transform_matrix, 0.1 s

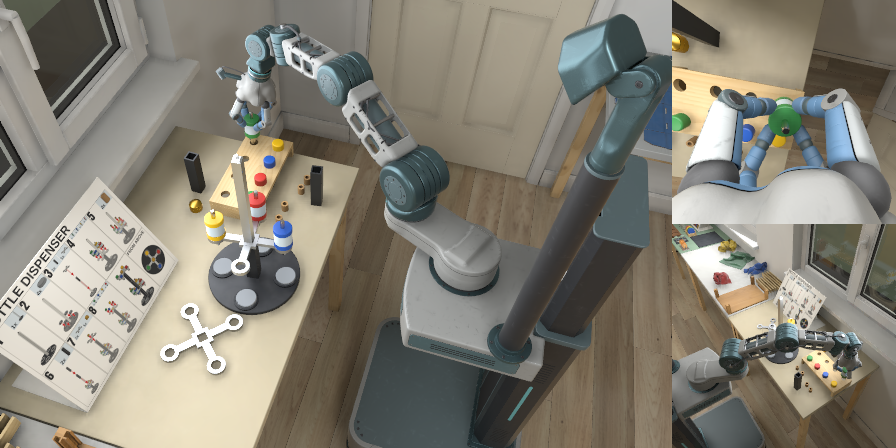R 707 -334 140, 21 3 -98, -55 -83 -15, 37, tips 0 -26 156, 28 0 156, 0 30 157, -28 0 156. Base. Camera 136 819 1281, 16 -60 -78, -96 -29 2
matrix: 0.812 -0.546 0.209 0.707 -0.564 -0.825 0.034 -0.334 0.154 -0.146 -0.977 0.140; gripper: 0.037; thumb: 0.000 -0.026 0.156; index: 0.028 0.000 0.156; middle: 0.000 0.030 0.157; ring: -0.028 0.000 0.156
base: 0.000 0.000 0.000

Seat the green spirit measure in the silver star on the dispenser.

matrix: 0.812 -0.546 0.208 0.694 -0.564 -0.825 0.036 -0.318 0.152 -0.146 -0.977 0.161; gripper: 0.022; thumb: 0.000 -0.005 0.144; index: -0.007 0.000 0.135; middle: 0.000 -0.008 0.135; ring: 0.007 0.000 0.135
